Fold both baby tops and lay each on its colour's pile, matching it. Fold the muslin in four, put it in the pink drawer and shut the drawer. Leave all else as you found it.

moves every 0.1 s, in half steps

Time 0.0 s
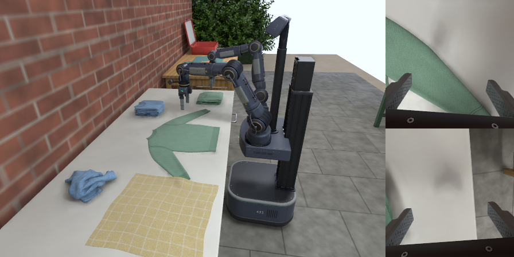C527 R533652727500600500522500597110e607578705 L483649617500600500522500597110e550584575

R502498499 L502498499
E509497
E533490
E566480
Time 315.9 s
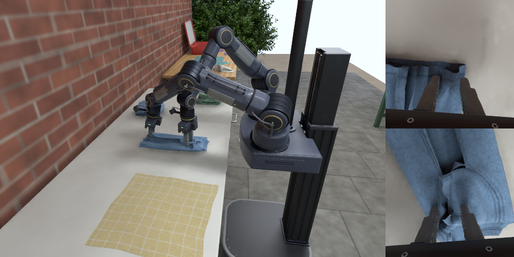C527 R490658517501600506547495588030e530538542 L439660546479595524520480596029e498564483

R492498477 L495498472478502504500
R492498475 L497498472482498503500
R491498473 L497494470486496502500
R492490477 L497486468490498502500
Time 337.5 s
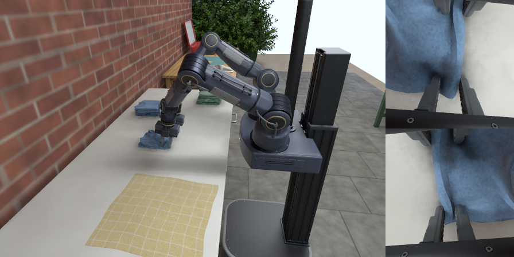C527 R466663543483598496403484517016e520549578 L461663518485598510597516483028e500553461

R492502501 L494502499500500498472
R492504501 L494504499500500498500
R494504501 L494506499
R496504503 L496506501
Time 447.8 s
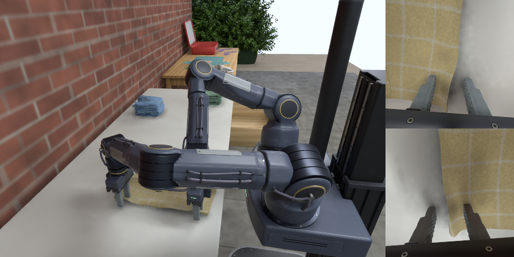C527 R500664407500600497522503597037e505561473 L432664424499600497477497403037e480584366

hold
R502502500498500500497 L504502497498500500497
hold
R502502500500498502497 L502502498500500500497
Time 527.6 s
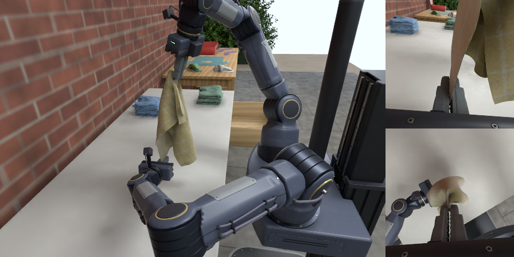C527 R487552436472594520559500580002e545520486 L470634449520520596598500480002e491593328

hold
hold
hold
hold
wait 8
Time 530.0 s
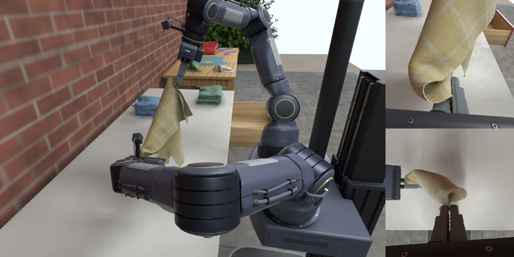C527 R486560447465594502507500600002e559519503 L466618424518542589598500480002e505562319

R502516528500468502500 L500458459486500503500
R502516528500470502500 L500458459486500503500
R501516526500470502500 L500456461486500503500
R501518524500470502500e522506520 L501454465486500503500
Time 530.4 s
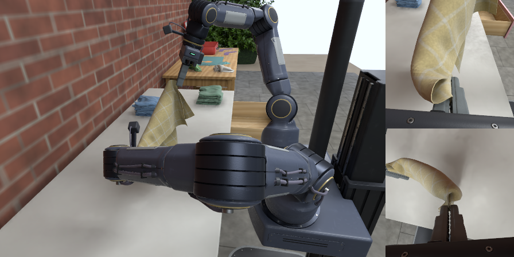C527 R486564453464593494484500599002e566519507 L466609415517551584598500481002e513551320

R501520524500468502500 L502452471486500503500
R499520525498468502500 L503452475486500503500
R500522520498468502500 L505450483486500503500
R499524516498470502500 L503448487486500503500
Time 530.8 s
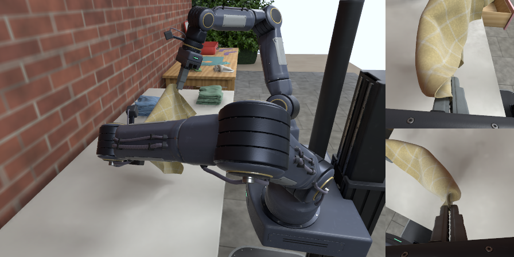C527 R486568457465593486464500593002e571520510 L466601410515559579598500481002e520541323

R499526516497470505500 L505448493486502503500
R497528517495470507500 L507444494486502503500
R497530515493470507500 L509442494486500503500
R497532515493470507500 L509438494486500503500
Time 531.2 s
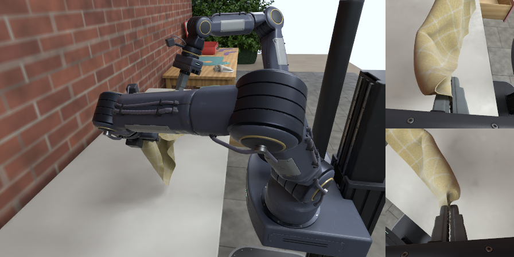C527 R484575461466591475442501581002e573522514 L467588408514568572598500480002e525533327

R497534513493470507500e491526538 L509438494486500503500
R498536511493470507500 L509438494486500503500
R498538511493470507500 L509438496486500503500
R497538507495470507500 L509440496486500503500
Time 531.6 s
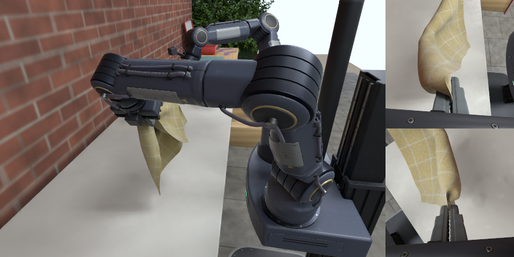C527 R483583463468587463425501566002e571528522 L469574407513576564598500480002e530527332

R497540505493470507500 L509440496486500503500
R498538500491472506500 L509442496486500503500
R499538494487476507500 L508446500490500502500
R496540491484478509500 L509444502494500501500
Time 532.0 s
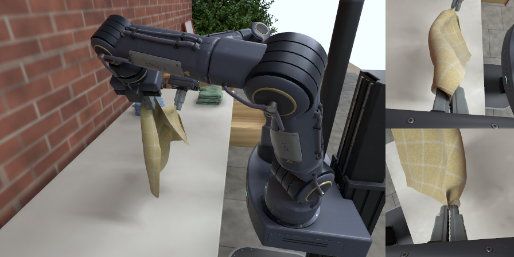C527 R482591464473583451413501549002e566538531 L470562406511582557598500481002e532524336

R495540487480478510500 L510448508496502501500
R496542482479478508500 L511448514496502501500
R495544476479478508500 L511450516496500501500
R495542475479478508500 L512452518496500501500
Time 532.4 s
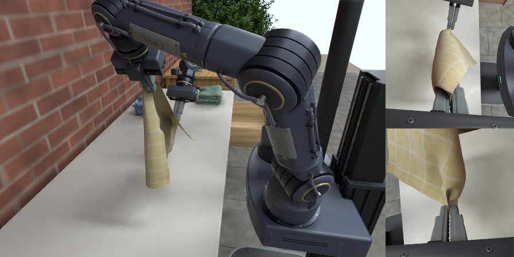C527 R481601460477572435406501534002e560553541 L472551409511584554598500480002e530524339

R497538474481480508500 L510456518
R497534476485484507500 L507462517498500500500
R498526482489488504500 L509472513498500500500
R501520485493490504500 L508480509
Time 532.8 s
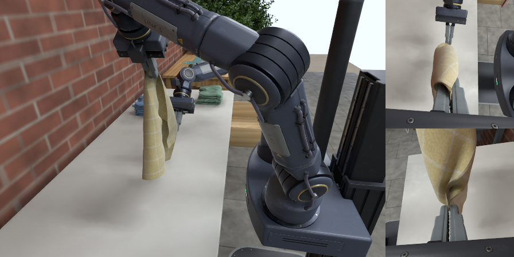C527 R480608455483563424402500522002e553566545 L473543413511585552598500480002e528523342

hold
L502496500
R502498500500500500500
hold
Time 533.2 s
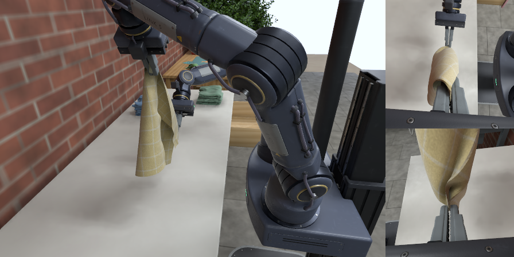C527 R480609454484562423402500520002e552569545 L473542413511585552598500480002e527523343

L504498499
hold
R502500498
R501500496e494510501
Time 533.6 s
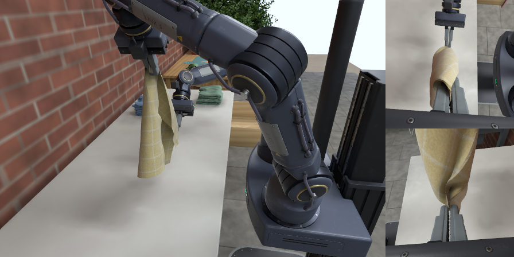C527 R480610454484561423402500520002e552569545 L473542413511585552598500480002e527523343

Re494510501
hold
hold
R502500500500500500540
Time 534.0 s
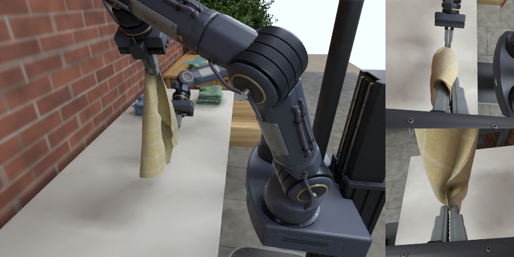C527 R480610454484561423402500520002e552570546 L473542413511585552598500480002e527523343

R503500504498500500540
R504500509494500501540
R505502513492500502540
R505508515488500502540
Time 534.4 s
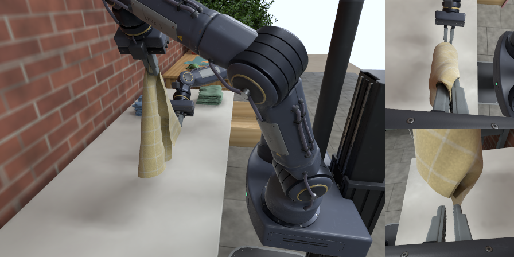C527 R480610455484559421402500520010e554573547 L473542413511585552598500480002e527523343

R503512514486500503532
R505512513488500502500
R505514513488500502500
R504514511487500505500
